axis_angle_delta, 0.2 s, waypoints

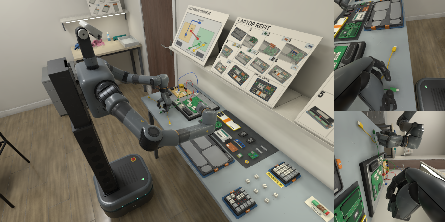R 604 -301 116, 71 30 -64, -24 95 19, 0, tips 13 47 105, 24 46 107, 6 44 75, -13 40 67. L 414 -37 33, -44 17 -88, -40 84 36, 10, tips 17 -28 107, 26 -65 109, 6 -44 75, -13 -40 66. Base. Camera -11 -1042 877, 33 71 -62, 89 -46 -6

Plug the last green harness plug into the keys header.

right position: 0.0 0.0 0.0; rotation: -0.41 0.58 -0.71 0.3; thumb: 0.4 -0.5 0.2; index: 0.0 0.4 0.2; middle: 0.0 0.0 0.0; ring: 0.0 0.0 0.0
left position: 2.4 0.3 0.4; rotation: -0.98 0.17 0.09 15.0; gripper: 1.0; thumb: 0.0 0.0 0.0; index: 0.0 0.0 0.0; middle: 0.0 0.0 0.0; ring: 0.0 0.0 0.0
base: 0.0 0.0 0.0
